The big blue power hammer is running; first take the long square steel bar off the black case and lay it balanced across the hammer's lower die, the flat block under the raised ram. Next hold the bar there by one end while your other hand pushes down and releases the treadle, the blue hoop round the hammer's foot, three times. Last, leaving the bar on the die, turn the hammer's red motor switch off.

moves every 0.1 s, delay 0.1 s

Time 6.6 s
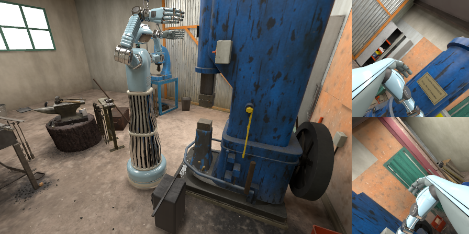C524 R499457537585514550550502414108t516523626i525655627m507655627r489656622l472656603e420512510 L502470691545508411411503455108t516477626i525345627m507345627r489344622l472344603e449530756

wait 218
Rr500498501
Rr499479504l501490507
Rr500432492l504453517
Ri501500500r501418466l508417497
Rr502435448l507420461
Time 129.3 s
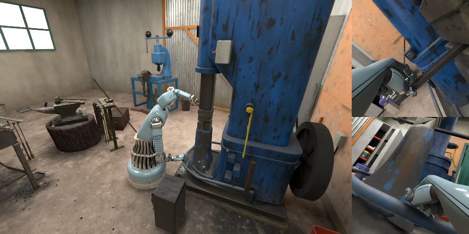C524 R531804632562576520579439493000t542603598i519569561m505563568r491558562l479557557e461746569 L592683700517599502406515530011t516426627i526399628m507398627r490436557l478438551e483629743

R501498499m501498502r499500501
R501488499t500501499
R501477499
R501470499m500499502e500496483
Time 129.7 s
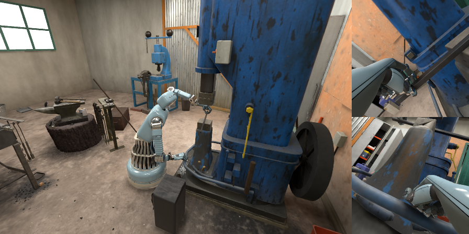C524 R531799632561577520579439493000t542603597i519569561m506562568r490558562l478557557e460746567 L592683700517599502406515530011t517426627i526399628m507398627r490436557l478438551e483629743

R501467499t499501499e501495483
R501470499e500496486
R501477500
R501489500m500501501 Li498509497
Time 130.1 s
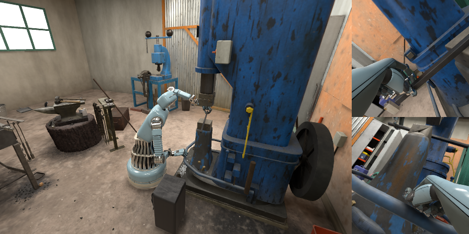C524 R531784632561577520579439492000t542603597i519569561m506561570r490558563l478557557e460743558 L592683700516599502406515530011t517426627i526399628m507398627r490436557l478438551e483629743

R501503500m499501500
R500516500m499501499
R500527500
R500535499
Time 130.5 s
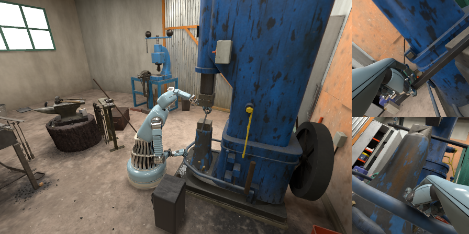C524 R531790633562576520578438492000t542603597i519569561m505563568r490558563l478557557e460744561 L592683700516599502406515530011t517426627i526399627m507398627r490436557l478438551e483629743

R500538499e505505521
R500535499e506504521
R500528499m501500501r501500500
R500520499
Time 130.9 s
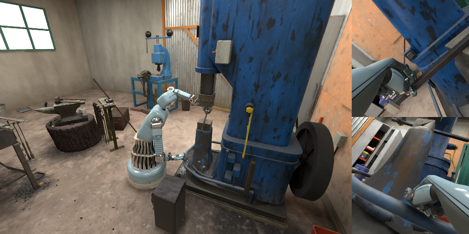C524 R531803633562576520578438492000t542603597i519569561m505563568r490558562l478557557e461746569 L592683700516599502406515530011t517426627i526399627m507399627r490436557l478438551e483629743

hold
R500504499m500499501
R500497499r499500500
R501488499
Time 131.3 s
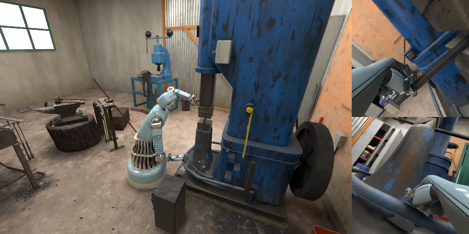C524 R531802633561577520579439493000t542603597i519569561m506563568r491559562l479557557e461746568 L592683700517599502406515530011t517426627i526399627m507399627r490436557l478438551e483629743

R501478499m500498502
R501470498e500496482
R501467499e501495482
R501470499e500496486
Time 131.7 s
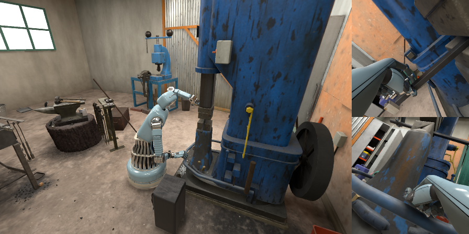C524 R531791632561577520579439493000t542603597i519569561m506562569r490558562l479557557e460745562 L592683700517599502406515530011t517426627i526399627m507399627r490436557l478438551e483629743

R500478499e500497491
R500486499
Rm500501499
R500498500
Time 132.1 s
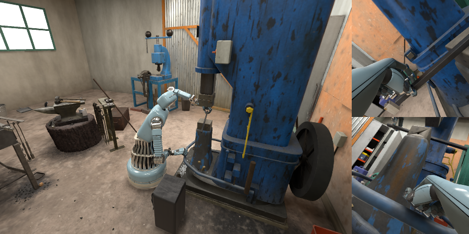C524 R531783632561577520579439492000t542603597i519569561m506561570r490558562l479557557e459743557 L592683700517599502406515530011t517426627i526399627m507399627r490436557l478438551e483629743

hold
Lt500489497
hold
L500502500
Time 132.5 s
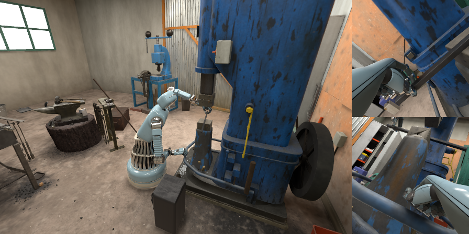C524 R531783632562576520579439492000t542603597i519569561m506562569r490558562l479557557e459743557 L592683700517599502406515530011t517426627i526399627m507399627r490436557l478438551e483629743

hold
hold
hold
hold
